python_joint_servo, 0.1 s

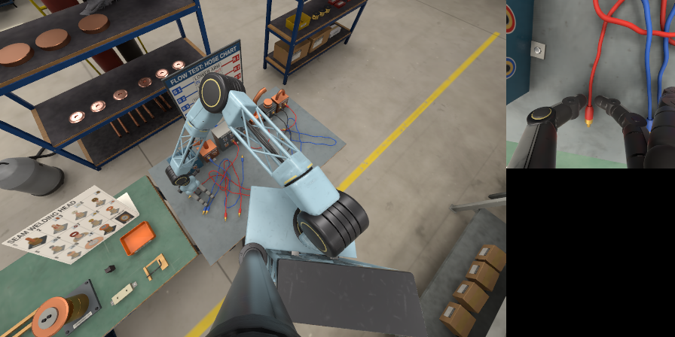R joints -41 78 41 100 -83 40 -108, 245 601 23, 0 0 -100, -51 -86 0, 13, tips 0 -19 175, 30 123 159, 0 17 178, -30 125 157. Torso joints 785. Base. Head 5 68. Camera -3 209 1061, 38 4 -92, 10 -100 0
arm.servo_j([-0.715, 1.359, 0.717, 1.741, -1.447, 0.702, -1.877])
arm.gripper.move(0.013)
arm.move_thumb(0.000, -0.019, 0.175)
arm.move_index(0.030, 0.123, 0.159)
arm.move_middle(0.000, 0.017, 0.178)
arm.move_ring(-0.030, 0.125, 0.157)
torso.move(0.785)
base.move(0.000, 0.000, 0.000)
head.move(0.095, 1.179)

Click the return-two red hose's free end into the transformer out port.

arm.servo_j([-0.718, 1.362, 0.719, 1.740, -1.442, 0.704, -1.879])
arm.gripper.move(0.004)
arm.move_thumb(0.000, -0.015, 0.175)
arm.move_index(0.030, 0.125, 0.157)
arm.move_middle(0.000, 0.012, 0.178)
arm.move_ring(-0.030, 0.124, 0.157)
head.move(0.093, 1.178)
